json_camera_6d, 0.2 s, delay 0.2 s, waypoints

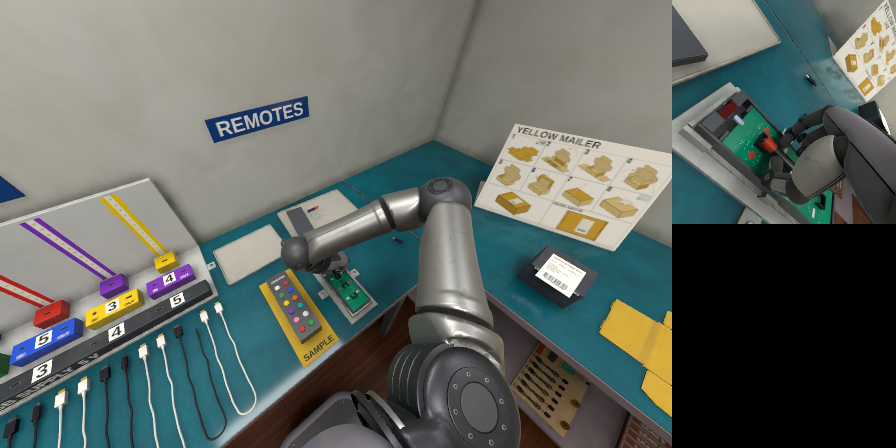R -3 137 637, 2 70 72, 83 -41 38, 7, tips 15 25 90, 16 51 92, 6 38 53, -8 36 47. Base. Head -36 47. Camera 590, 0 -68 -73
{"arm": {"position": [-0.003, 0.137, 0.637], "rotation": [-0.556, -0.587, 0.588, 0.831, -0.409, 0.377], "gripper": 0.007, "thumb": [0.015, 0.025, 0.090], "index": [0.016, 0.051, 0.092], "middle": [0.006, 0.038, 0.053], "ring": [-0.008, 0.036, 0.047]}, "base": [0.000, 0.000, 0.000], "head": [-0.630, 0.817]}

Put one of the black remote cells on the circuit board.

{"arm": {"position": [-0.002, 0.133, 0.633], "rotation": [-0.556, -0.587, 0.588, 0.831, -0.409, 0.377], "gripper": 0.009, "thumb": [0.015, 0.024, 0.090], "index": [0.015, 0.054, 0.092], "middle": [0.006, 0.036, 0.061], "ring": [-0.008, 0.034, 0.054]}, "base": [0.000, 0.000, 0.000], "head": [-0.629, 0.817]}
